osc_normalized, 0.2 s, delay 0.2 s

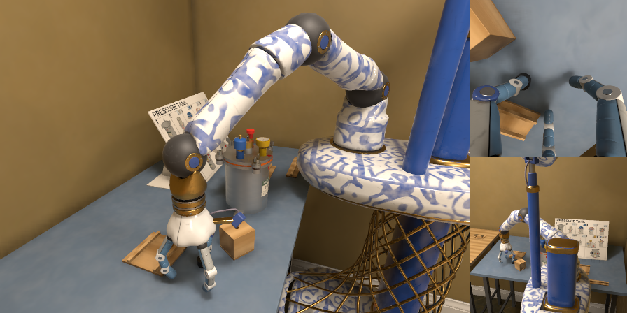R 372 492 31, -1 0 -100, 8 100 0, 75, tips 0 -45 147, 39 22 146, -39 23 147. Base. Camera 158 861 453, 30 -87 -38, -94 -33 0

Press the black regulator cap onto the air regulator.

[-0.003, 0.002, -0.004, 0.000, 0.000, 0.000, -0.06, 0.000, 0.000, 0.000, 0.000, 0.000, 0.000, 0.000, 0.000, 0.000, 0.000, 0.000, 0.000]
